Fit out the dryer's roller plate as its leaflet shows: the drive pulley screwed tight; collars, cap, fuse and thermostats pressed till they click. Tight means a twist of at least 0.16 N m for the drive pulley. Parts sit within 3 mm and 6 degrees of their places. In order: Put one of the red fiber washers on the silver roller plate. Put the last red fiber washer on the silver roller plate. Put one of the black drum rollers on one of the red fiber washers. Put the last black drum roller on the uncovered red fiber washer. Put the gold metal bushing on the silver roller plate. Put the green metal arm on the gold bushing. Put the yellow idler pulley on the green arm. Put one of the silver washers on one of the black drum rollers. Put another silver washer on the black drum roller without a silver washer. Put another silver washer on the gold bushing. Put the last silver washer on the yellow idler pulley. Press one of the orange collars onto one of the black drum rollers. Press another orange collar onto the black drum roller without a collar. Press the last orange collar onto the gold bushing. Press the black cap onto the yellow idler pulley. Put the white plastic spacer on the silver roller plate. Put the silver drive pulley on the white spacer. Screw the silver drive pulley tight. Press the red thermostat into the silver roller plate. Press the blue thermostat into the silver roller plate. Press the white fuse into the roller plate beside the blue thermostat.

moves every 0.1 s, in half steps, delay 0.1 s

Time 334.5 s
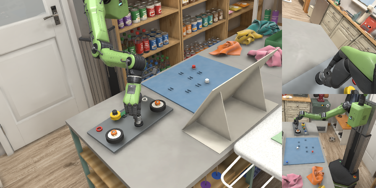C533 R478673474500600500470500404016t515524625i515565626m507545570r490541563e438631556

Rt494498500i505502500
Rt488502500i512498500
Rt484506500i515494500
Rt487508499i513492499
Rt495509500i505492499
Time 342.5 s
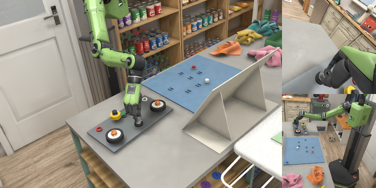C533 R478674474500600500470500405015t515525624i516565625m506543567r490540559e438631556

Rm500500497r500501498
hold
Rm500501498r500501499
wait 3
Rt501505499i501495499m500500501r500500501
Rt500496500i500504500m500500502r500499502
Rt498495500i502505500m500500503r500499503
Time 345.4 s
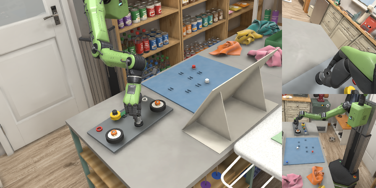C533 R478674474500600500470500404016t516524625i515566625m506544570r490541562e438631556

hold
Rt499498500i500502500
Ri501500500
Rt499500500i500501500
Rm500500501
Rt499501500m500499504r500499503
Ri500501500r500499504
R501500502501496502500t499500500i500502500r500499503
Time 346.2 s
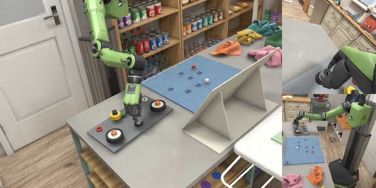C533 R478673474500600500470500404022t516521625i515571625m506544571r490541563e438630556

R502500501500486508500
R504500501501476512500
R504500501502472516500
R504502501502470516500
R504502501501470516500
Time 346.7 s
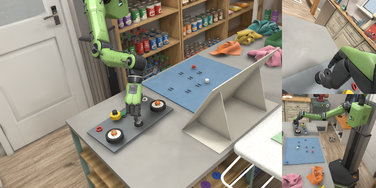C533 R478673474492600500484499401022t515521625i515573625m506543574r490540566e438631556

R502502501501470516500
R502500501501472518500
R502500501502474516500
R504500499501484510500
R502500499
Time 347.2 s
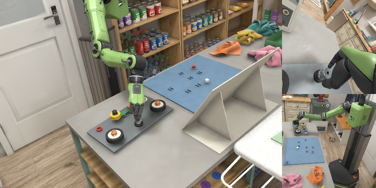C533 R478674474478597497510500401022t515521625i515573625m506543574r490540566e438631557

hold
R501500502500500500500
Rt500506500i500495500
hold
Rt500506500i500495500
Rt500500499i500495500
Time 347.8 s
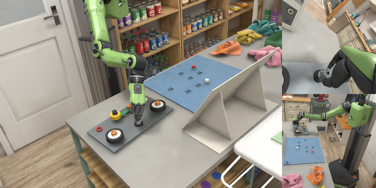C533 R478674474476597497513500401017t515525625i515569625m506543574r490540566e439631557

Ri500495500
Rt500503499i500498499
Rt502517496i502487496m500500499r500500498
Rt503529491i504476491m500500497r500500497
Rt504535487i505469487
Rm500500497r500500497
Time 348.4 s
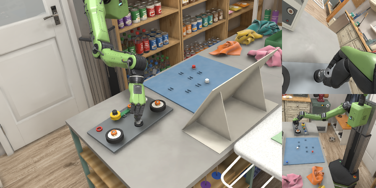C533 R478674474476597497513500401013t515527624i516566625m506543572r490540564e439631557

R500498500499502498500m500500497r500500497
R499498498501508496500m500500497
R499498498502516491500m500500497r500500497
R499498498501518489500
R498498499499520490500m500500497r500501497
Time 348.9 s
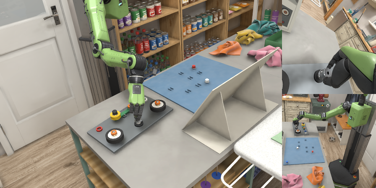C533 R478674474480598499505500400013t513527624i517565625m506543568r490540560e439631556

R498498499499520490500t507534486m500500497
R498498499499520490500
R498498501499520490500m500501498r500501498
R498498501499520490500
R498498499499520488500
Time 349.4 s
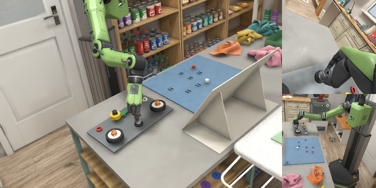C533 R478674474490599501488500401013t514527624i518565625m506544564r490542557e439630556

R498498501497520488500
R498498501497520488500
R498500501497518490500t508533486m500501499r500501500
R498498501497518488500
R498498501497520488500
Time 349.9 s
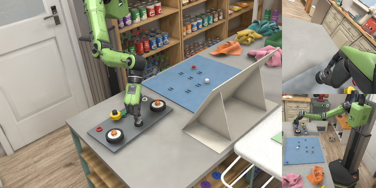C533 R478674474500600500471500404013t513527624i518565625m506545563r490543556e438631556

R498500501497520488500
R498498501494520487500t510533486
R496498501494520487500
R496500501494518487500
R498500501496512493500
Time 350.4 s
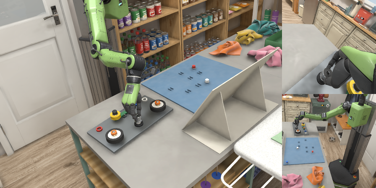C533 R478674474511599494454500411013t512527624i518565625m506545563r490543556e436632557

Rt512533486
hold
hold
Rt509524492i501477491
Rt503507498i500493498
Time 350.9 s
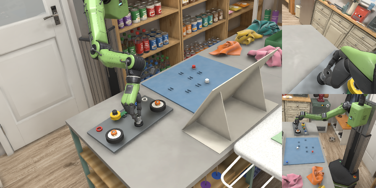C533 R478674474512599493452500412013t513527624i518565625m506545563r490543556e436632557

Rt500499500i500501500
Rt500498500i501502500
Rt501497500i501503500
Rt501496500i501504500m500500501
Rt502494500i499506500m500499505r500498505
Rt502497500i498504500m500499506r500497506
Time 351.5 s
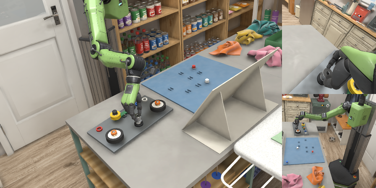C533 R478674474512599493452500412020t513523624i519569625m506545563r490543556e436632557

Ri497502500m500500506r500497507
Rm500500506r500499506
Rm500499505
Ri499500500m500499504
hold
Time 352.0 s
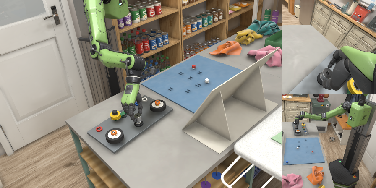C533 R478674474512599493452500412024t514520624i516573625m506544573r490540565e436632557

R500500500501498502500i500499500
R502500501502488508500t501505500i501494499m500500499
R507500502504476513500t501500501i500499500m500500501
R507502502504470515500t501500500
R504502501503470518500m500500501
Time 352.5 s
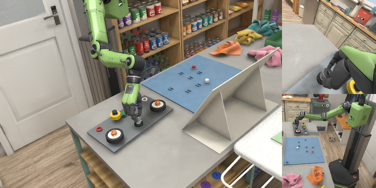C533 R478674474508600495460499408020t515522624i516570625m507544574r490540566e436632557

R502500499503472518500
R504498499503472518500
R504498501503472518500
R504500501503472518500
R504498499503472518500
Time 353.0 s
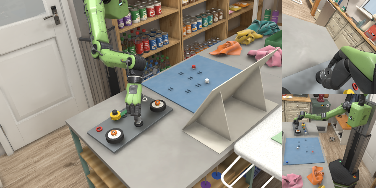C533 R478674475493600499485498401022t515521624i515572625m507544575r490540566e437632557

R503498497503472518500
R503498497503472518500
R502500499502474516500
R502500499501484510500
hold
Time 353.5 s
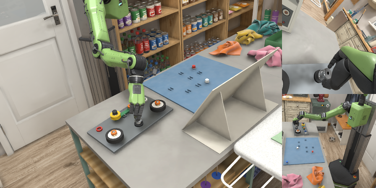C533 R478674474477597497512500401022t515521624i515572625m507544575r490540566e439631557

hold
Ri500499500
Rt500504501i500495500
hold
Rt500504500i500495500
Rt499500500i500495500
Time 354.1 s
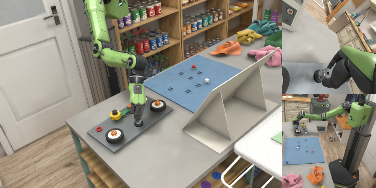C533 R478674474476597497513500401017t515523625i515568626m507543575r490540566e439631557

Ri500494500
Rt500510498i501492498m500500499
Rt502523494i503480493m500500497r500501498
Rt503534488i505470487r500500497
Rt503534487i505469486m500500497
Rt503534486i506468485m500500497r500500497
R502498499499504498500t502534487m500500497r500500497
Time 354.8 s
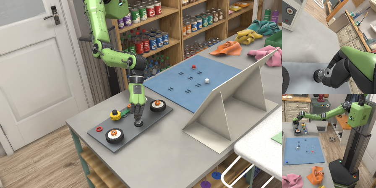C533 R478674474476597497512500401014t517526624i517565626m507544572r490540563e439631557

R502498499500510494500m500500497
R499498498499516490500t501530489i505471488m500500497r500500497
R498498499499520490500t501522493i504479493m500500497
R498498501499520490500t501516496i502485496m500500497r500501497
R500500500499520490500t502520495i501481494m500500497
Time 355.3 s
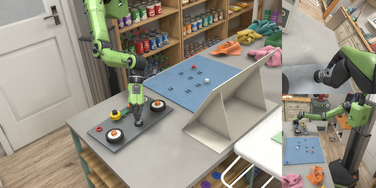C533 R478674474482598499502500400014t515526624i518565626m507544567r490540559e439631556

R498498501499520490500t503517496i501484495m500500497r500501498
R496498501499520490500i501485495m500501498r500501499
R498498501499520490500t505518495i501483494
R498500501499520490500t506522493i502480493r500502499
R498498501497520488500t507525492i503477492
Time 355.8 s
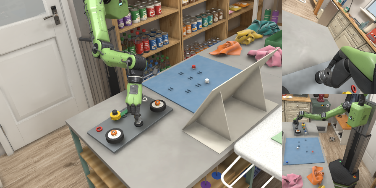C533 R478674474492600501485500401014t512526624i515565625m507545563r490542556e439630556

R496498501497520488500t509528490i505475490
R496498501497520488500t509531488i505472488
R497498503497520488500t510534486i505469486
R499498502495520489500
R498498501495520489500t511533487
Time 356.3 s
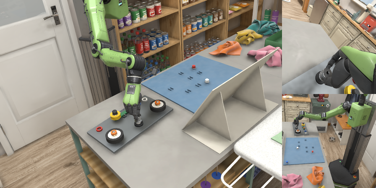C533 R478674474503600499466500406012t511527624i518564625m507545563r490544555e437631556

R496498501495520489500t513533487
R497498503494520487500
R497500503495516491500t515534486
hold
hold
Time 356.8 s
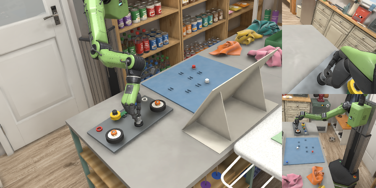C533 R478674474512599493453500412012t509527624i517564625m507545563r490544555e436632557

R498498501500502500500t516534486
hold
Rt512524492i502477491
Rt503508498i500493498
Rt499499500i500501500
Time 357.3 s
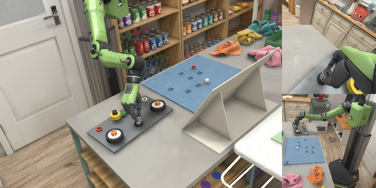C533 R478674474512599493452500412013t511527624i517564625m507545563r490544555e436632557

Rt499498500i500502500
Rt500497500i500503500
Rt501496500i500504500m500500501
R501500502t503494500i499507500m500499505r500498504
Rt504496500i498505500m500500506r500497506
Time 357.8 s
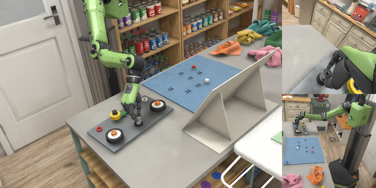C533 R477674474512599493452500412020t510522624i517569625m507545563r490544555e436632557

Rt504499500m500500506r500498507
Rm499500506r500499506
Rm499499505r500499505
hold
Rt501500500m500500502
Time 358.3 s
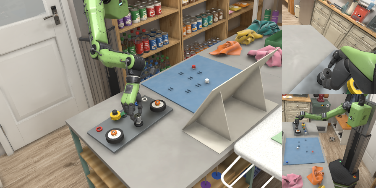C533 R477674474512599493452500412023t514520624i515573625m506543573r490540565e436632557

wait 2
R502500499502488506500i500499500
R504500501504476513500t500505499i500494499m500500499r500500499
R504500501505470517500t500500501i500499500m500500501r500501500
R504502501505472517500m500500501
R504502501503472518500t500498501m500500501r500500501
